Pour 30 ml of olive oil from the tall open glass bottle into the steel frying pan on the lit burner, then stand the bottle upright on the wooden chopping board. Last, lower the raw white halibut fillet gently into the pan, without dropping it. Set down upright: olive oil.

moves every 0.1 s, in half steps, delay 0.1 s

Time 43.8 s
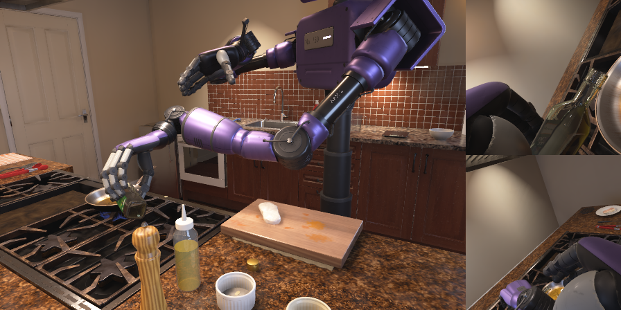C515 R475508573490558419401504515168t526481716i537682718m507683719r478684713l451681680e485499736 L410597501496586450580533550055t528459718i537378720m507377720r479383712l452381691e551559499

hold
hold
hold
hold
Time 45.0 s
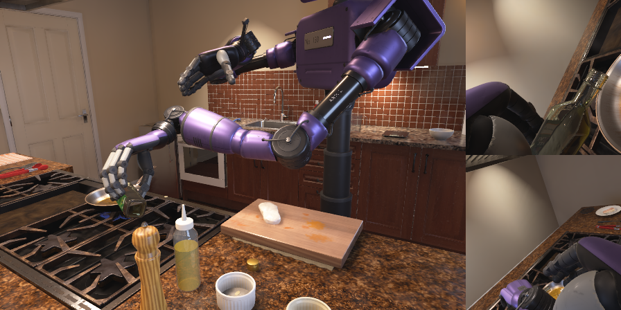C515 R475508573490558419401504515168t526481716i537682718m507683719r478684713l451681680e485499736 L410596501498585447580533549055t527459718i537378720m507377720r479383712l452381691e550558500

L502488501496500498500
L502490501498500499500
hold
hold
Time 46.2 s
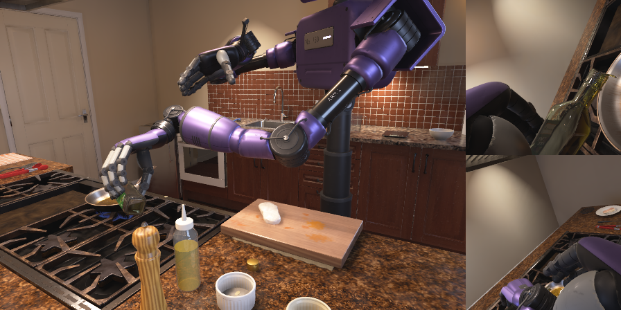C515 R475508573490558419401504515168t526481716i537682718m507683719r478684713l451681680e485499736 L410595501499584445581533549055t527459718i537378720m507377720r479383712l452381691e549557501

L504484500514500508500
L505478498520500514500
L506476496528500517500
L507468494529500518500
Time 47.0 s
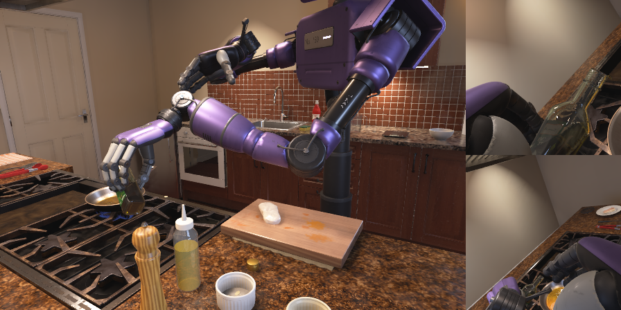C515 R475508573490558419401504514168t526481716i537682718m507683719r478684713l451681680e485499737 L410586501477595481574530561055t526459718i537378720m507377720r479383712l452381691e562565489

L536460479528498517500t503463490m500512496r500504499l500501500e537518477
L565468472526498516500e559528467
L588476465525500513500e578534458
L602486463519500511500e585536457
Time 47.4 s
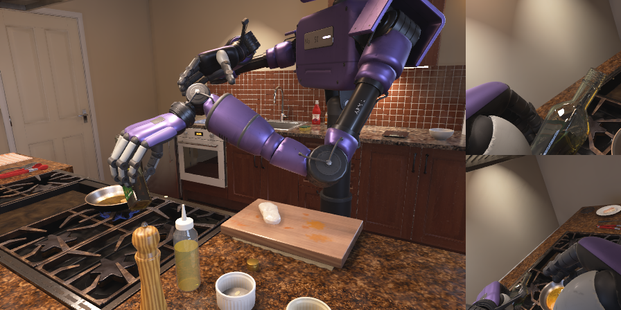C515 R475508573491558419401504514168t526481716i537682718m507683719r478684713l451681680e485499737 L422579497464593501570526566055t527459718i537378720m507377720r478383712l452382691e579573481

L606492460516500507500e586528460
L605496462515500505500e585522464
L604496464515500505500e586516464
L606498465514500502500e586512466
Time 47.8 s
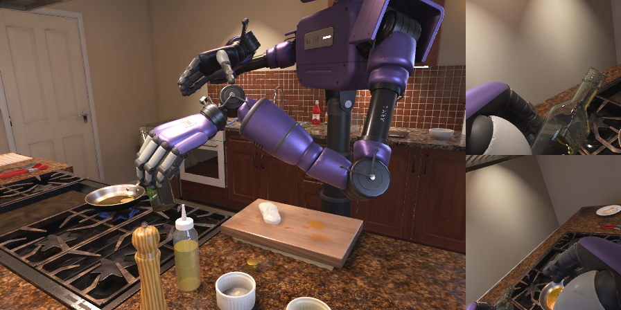C515 R475508573491558419401504514168t526481716i537682718m507683719r478684713l451681680e485499737 L444578490456589514569524569055t527459718i537378720m507377720r478383712l452382691e605580471

L607496463514500502500e589506468
L605496462516500503500e594500468
L605498462515500505500e597496469
L602498463514500504500e597492474
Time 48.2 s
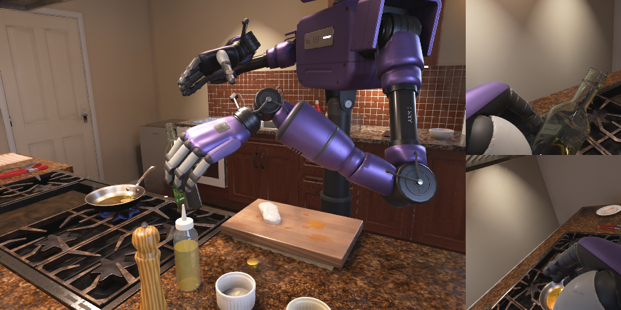C515 R475508573491558419401504514168t526481716i537682718m507683719r478684713l451681680e485499737 L466577483450583525568519570055t527459718i537378720m507377720r478383712l452382691e634581464

L599498466514500504500e593488479
L596498467514500504500e589492498
L596500467513500501500e581516543
L598498468514500504500e570532587
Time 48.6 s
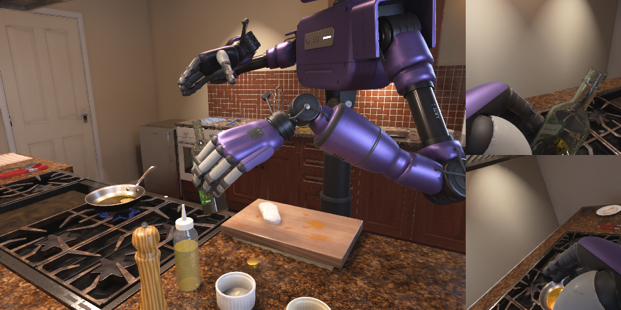C515 R475508573491558419401504514168t526481716i537682718m507683719r478684713l451681680e485499737 L486576477446577535568516571055t527459718i537378720m507377720r478383712l452382691e662581467

L603500466515500505500e570532598
L606502465515498505500e578508566
L604502464515498505500e586482528
L602502465515500505500
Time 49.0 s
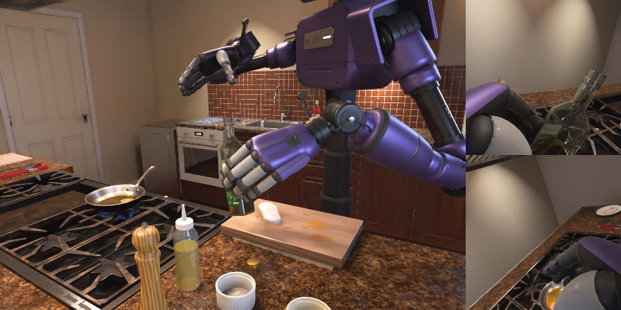C515 R475508573491558419401504514168t526481716i537682718m507683719r478684713l451681680e485499737 L508574470442569544568511572055t527459718i537378720m507377720r478383712l452382691e687580483

L601502467515500505500
L601502467515500505500
L603502467515500505500
L603502467517502506500
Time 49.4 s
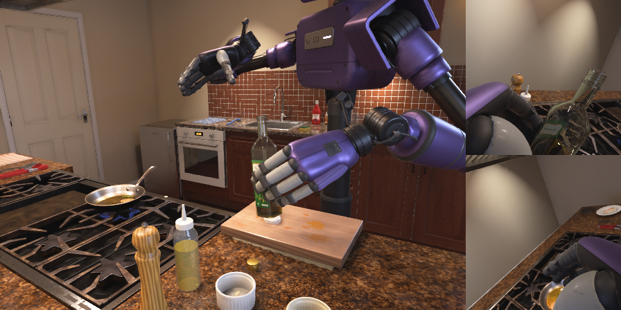C515 R475508573491558419401504514168t526481716i537682718m507683719r478684713l451681680e485499737 L529574464438560551568508573055t527459718i537378720m507377720r478383712l452382691e713566488

L603502466517502506500
L603508466517502506500e556450512
L600526468515502505500
L588546472512500503500
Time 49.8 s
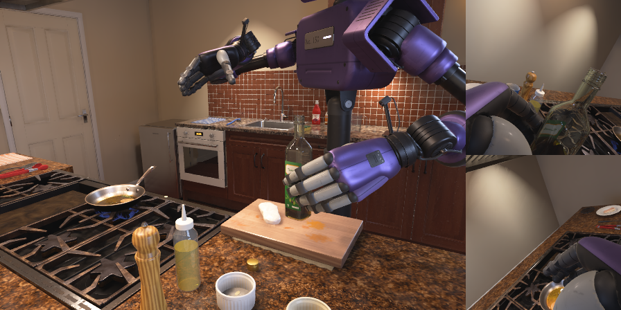C515 R475508573490558419401504514168t526481716i537682718m507683719r478684713l451681680e485499737 L550575458435550558568504573055t527459718i537378720m507377720r478383712l452382691e731553497

L567560478
L543558487
L525544494
L513530499
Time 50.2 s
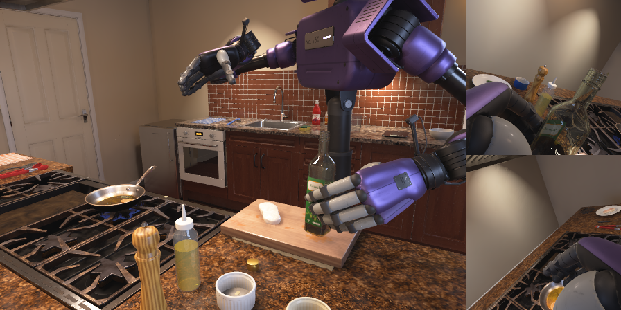C515 R475508573490558419401504515168t526481716i537682718m507683719r478684713l451681680e485499736 L560586454434547559568503573055t527459718i537378720m507377720r478383712l452382691e733554507

L507522499
L506516501
hold
hold
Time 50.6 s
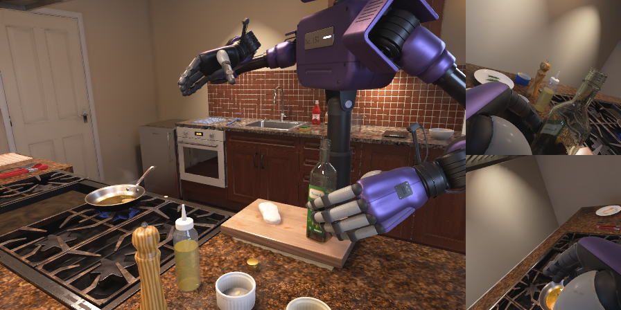C515 R475508573490558419401504515168t526481716i537682718m507683719r478684713l451681680e485499736 L561590454435548559568503573055t527458718i537378720m507377720r478383712l452382691e732555508

hold
L504502500
hold
hold
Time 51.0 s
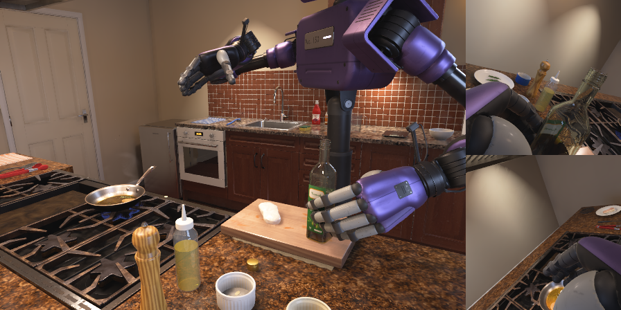C515 R475508573490558419401504515168t526481716i537682718m507683719r478684713l451681680e485499736 L561590454435548559568503573055t527458718i537378720m507377720r478383712l452382691e732554507

hold
hold
hold
hold
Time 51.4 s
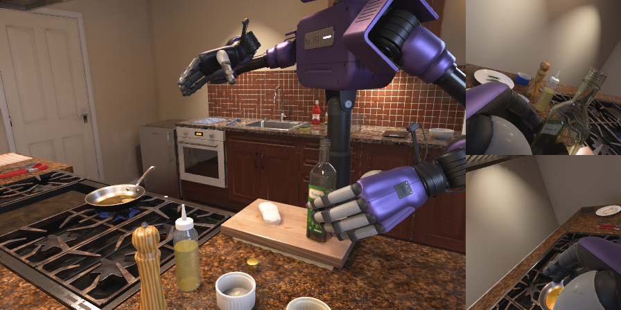C515 R475508573490558419401504515168t526481716i537682718m507683719r478684713l451681680e485499736 L561590454435548559568503573055t527458718i537378720m507377720r478383712l452382691e732554507

hold
hold
hold
hold
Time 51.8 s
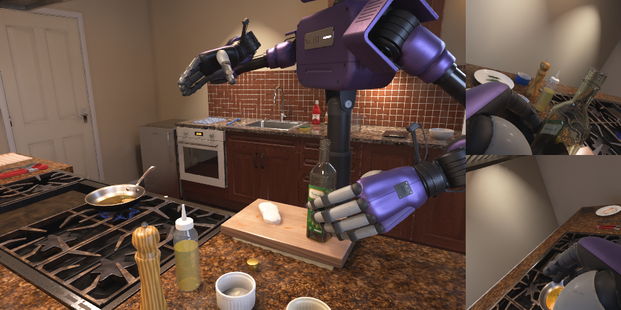C515 R475508573490558419401504515168t526481716i537682718m507683719r478684713l451681680e485499736 L561590454435548559568503573055t527458718i537378720m507377720r478383712l452382691e732554507

hold
hold
hold
hold
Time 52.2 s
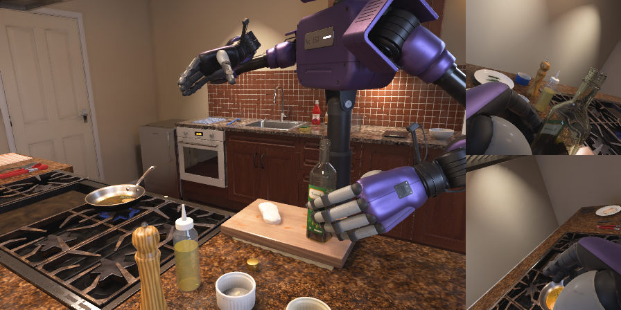C515 R475508573490558419401504515168t526481716i537682718m507683719r478684713l451681680e485499736 L561590454435548559568503573055t527458718i537378720m507377720r478383712l452382691e732554507

hold
hold
hold
hold
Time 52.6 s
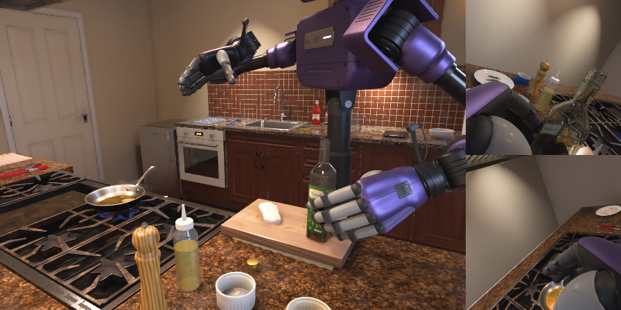C515 R475508573490558419401504515168t526481716i537682718m507683719r478684713l451681680e485499736 L561590454435548559568503573055t527458718i537378720m507377720r478383712l452382691e732554507

hold
hold
hold
hold
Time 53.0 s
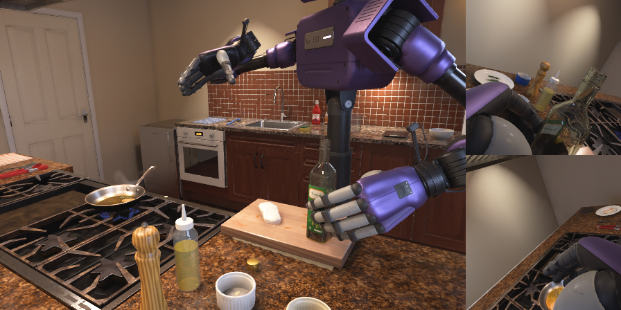C515 R475508573490558419401504515168t526481716i537682718m507683719r478684713l451681680e485499736 L561590454435548559568503573055t527458718i537378720m507377720r478383712l452382691e732554507

hold
hold
hold
hold
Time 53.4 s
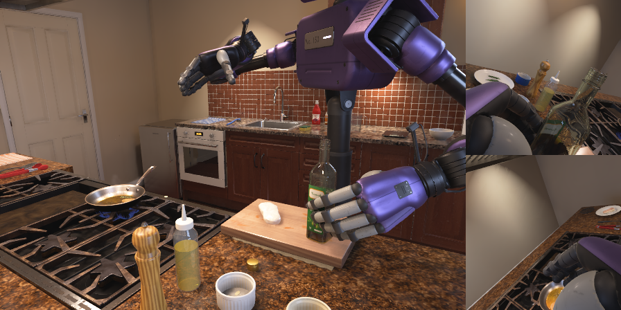C515 R475508573490558419401504515168t526481716i537682718m507683719r478684713l451681680e485499736 L561590454435548559568503573055t527458718i537378720m507377720r478383712l452382691e732554507

hold
hold
hold
Lt501463490
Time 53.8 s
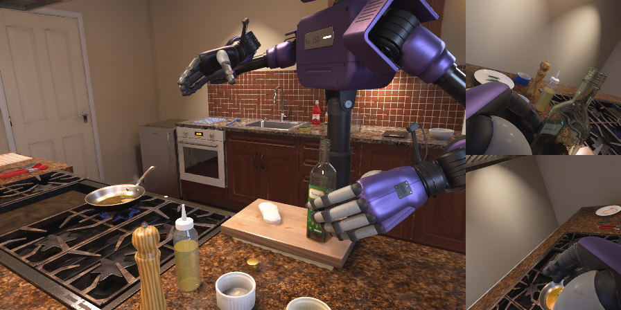C515 R475508573490558419401504515168t526481716i537682718m507683719r478684713l451681680e485499736 L561590454435548559568503573055t527458718i537378720m507377720r478383712l452382691e732554507

hold
hold
hold
hold
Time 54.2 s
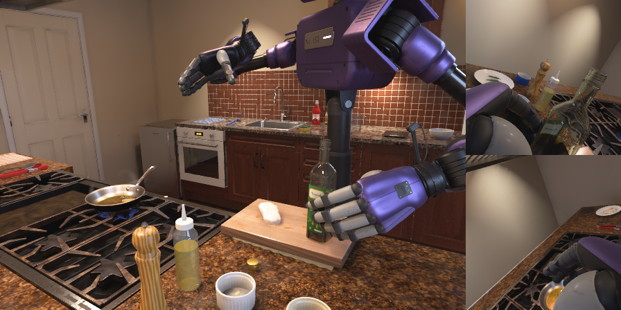C515 R475508573490558419401504515168t526481716i537682718m507683719r478684713l451681680e485499736 L561590454435548559568503573055t527458718i537378720m507377720r478383712l452382691e732554507

hold
hold
hold
hold
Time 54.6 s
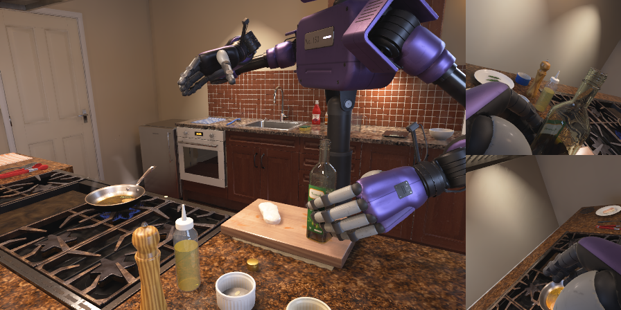C515 R475508573490558419401504515168t526481716i537682718m507683719r478684713l451681680e485499736 L561590454435548559568503573055t527458718i537378720m507377720r478383712l452382691e732554507

hold
hold
hold
hold
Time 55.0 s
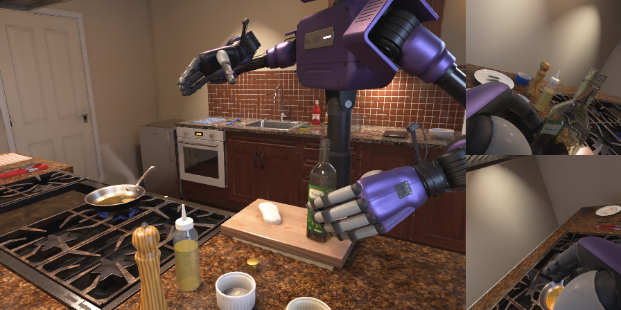C515 R475508573490558419401504515168t526481716i537682718m507683719r478684713l451681680e485499736 L561590454435548559568503573055t527458718i537378720m507377720r478383712l452382691e732554507

hold
hold
hold
hold
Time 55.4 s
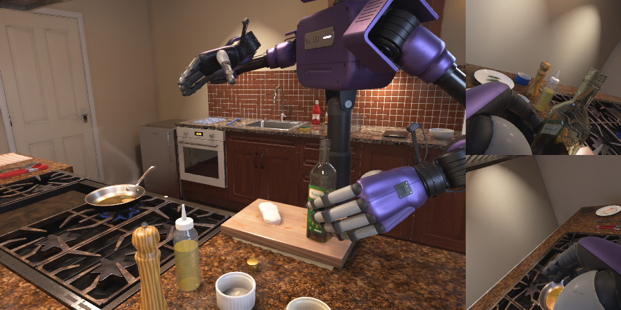C515 R475508573490558419401504515168t526481716i537682718m507683719r478684713l451681680e485499736 L561590454435548559568503573055t527458718i537378720m507377720r478383712l452382691e732554507

hold
hold
hold
L504502500t500467491i499520495m500511496
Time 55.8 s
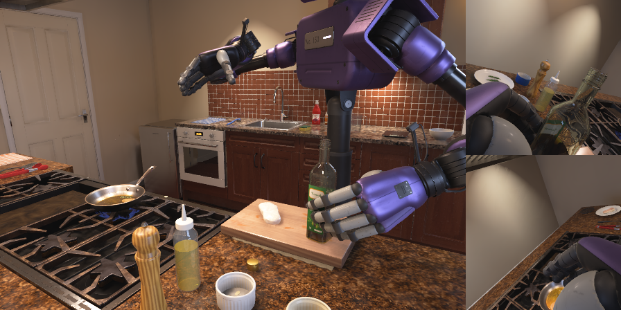C515 R475508573490558419401504515168t526481716i537682718m507683719r478684713l451681680e485499736 L561590454435548559568503573055t527458718i537378720m507377720r478383712l452382691e732554507

Lt500485497i500509498m500505498r500501500
Lt500501500i500499500m500499500r500499500
Lt500502500i500498500m500498500r500498500l500498500
Lt500503500i500497500m500497500r500497500l500496500
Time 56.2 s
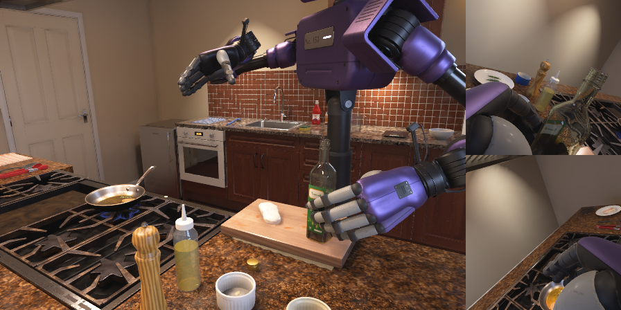C515 R475508573490558419401504515168t526481716i537682718m507683719r478684713l451681680e485499736 L561590454435548559568502573059t528461718i537376720m507375720r478382712l452382691e732554507

Lt500503500i500497500m500496500r500496500l500495500
Lt499508500i500492500m500492500r500487500l500485500
Lt499508500i500492500r500486500l500484500
L502500501i500495499m500495499
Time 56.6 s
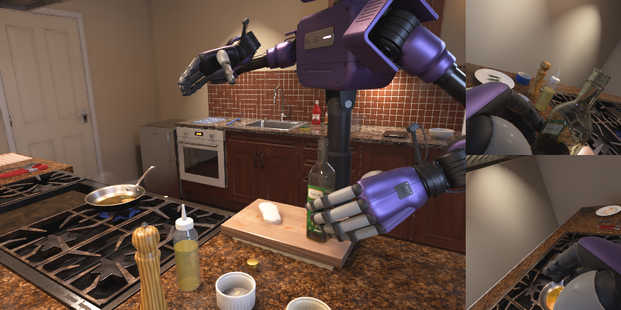C515 R475508573490558419401504515168t526481716i537682718m507683719r478684713l451681680e485499736 L561590454435548559568502573074t527468718i537368720m507368720r478370712l452367692e732554507

Lt500502500m500499499
hold
hold
hold
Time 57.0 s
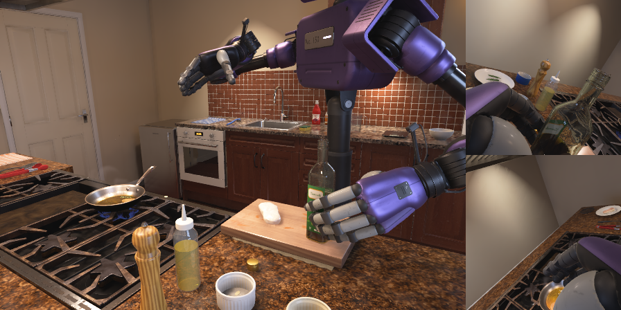C515 R475508573490558419401504515168t526481716i537682718m507683719r478684713l451681680e485499736 L561590454435548559568502573077t527470718i537367719m507367719r478366712l452363691e732554507

hold
hold
hold
L504502500
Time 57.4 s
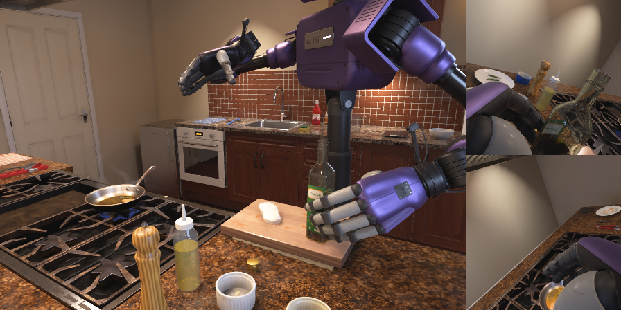C515 R475508573490558419401504515168t526481716i537682718m507683719r478684713l451681680e485499736 L561590454435548559568502573077t527470718i537367719m507367719r478366712l452363691e732554507

hold
hold
hold
Ri499500500m500495500
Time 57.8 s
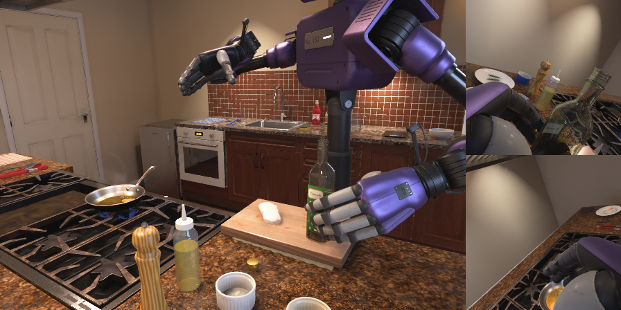C515 R475508573490558419401504515168t526481716i537682718m507683719r478684713l451681680e485499736 L561590454435548559568502573077t527470718i537367719m507367719r478366712l452363691e732554507

Ri496500500m500466495r500478502l501494503
Ri493500499m501417469r500432488l504453512
Ri491500499m503405428r503395443l511403488
Rm504436422r505415413l512398438
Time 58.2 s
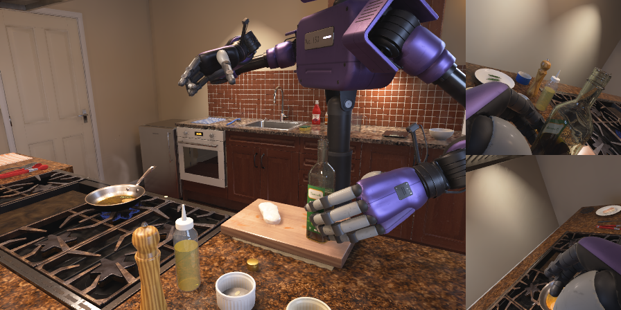C515 R475508573491558419401504514132t526481716i530682718m508598685r479609696l456626690e485499737 L561590454435548559568502573077t527470718i537367719m507367719r478366712l452363691e732554507

Rm503478447r503461422l506441420
Rm501498482r502494460l502487441
Rm500500494l501501481
Rr500500497l501500496
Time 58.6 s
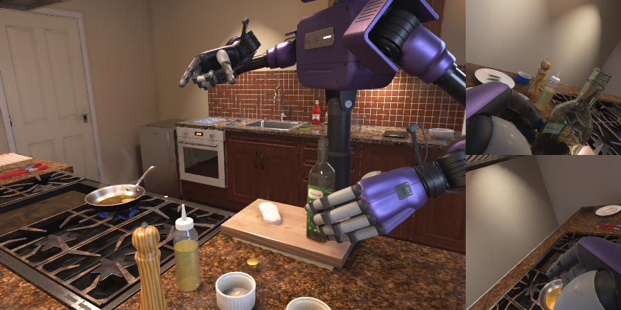C515 R475508573490558419401504515122t526481716i526682717m511577632r483569618l463567608e485499736 L561590454435548559568502573077t527470718i537367719m507367719r478366712l452363691e732554507

R510508493t500508501i500485502r500501498l501501496 L511496494t500506500i499493500m500493500r500493500l500493500
R517522481502498501500t500512501i500481502 L523490482
R526540466504496502500t500513501i500484501 L541482464i500495500
R537558453506494501500t500513500i500488500l500501499 L554472450
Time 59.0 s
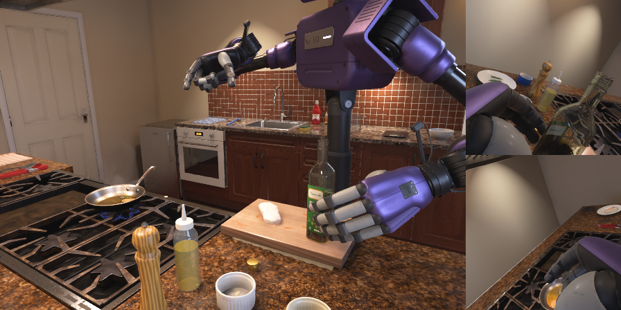C515 R478513570491559420401503513101t526493717i527664719m511577630r483570616l463568605e485502732 L565588450435549558568502573089t526475718i536360719m507360719r478359712l452356691e733553508

R543568445508494501500t500513500i500488500 L561462442
R546572442508494501500t500513500i500487500 L562454440e493500468
R546574442508494501500t500513500i500488500 L559452443e481516474
R546576442509494500500t500512500i500488500 L554454448
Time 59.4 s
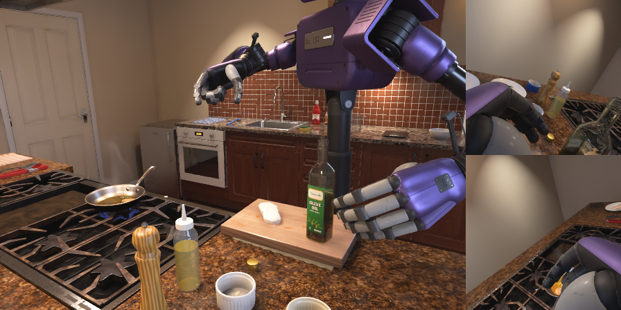C515 R487529558494564423400501508077t527510718i527648719m511577630r483570616l463569604e484509718 L578579438435549558567502574089t526476718i537360719m507360719r478359712l452356691e735551508

R546574442507494499500t500511500i500488500 L545464459
R546572442509494500500t500511500i500488500 L531476470
R545574444509492500500t500511500i500488495 L518486484
R543574443509492500500t500510500i500488488e505520450
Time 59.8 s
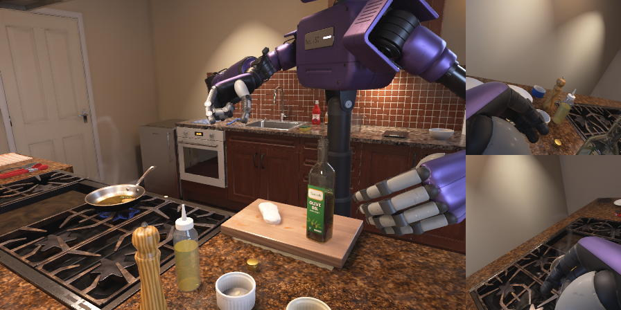C515 R497546545498569427400500503054t527524718i527632718m511577630r483570616l463569604e485517703 L585573431435549558568502573089t526476718i537360719m507360719r478359712l452356691e736549506

R543574443509492500500t500510499i500493490e496490446 L503498499
R545574444508494501500t500510492i500497493e490468440
R545572444508494501500t500510488e491464437
R546572442509492500500t500502501i501494498m500500498r500500498l501500499e495468434
